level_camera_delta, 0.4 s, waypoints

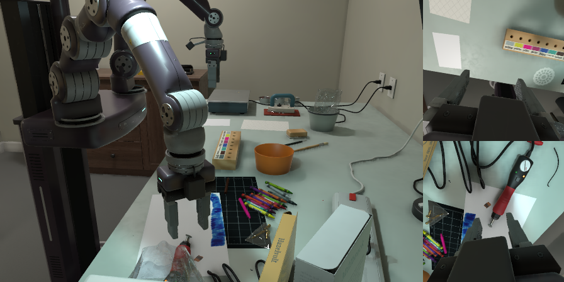R -47 369 553, 0 100 0, -89 0 -46, 51. L 8 225 1270, 0 100 0, -13 0 -99, 94. Base. Camera 442, 0 34 94, 100 1 0

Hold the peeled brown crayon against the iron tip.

R514501540500448500503 L500500500500500500500 B500500500
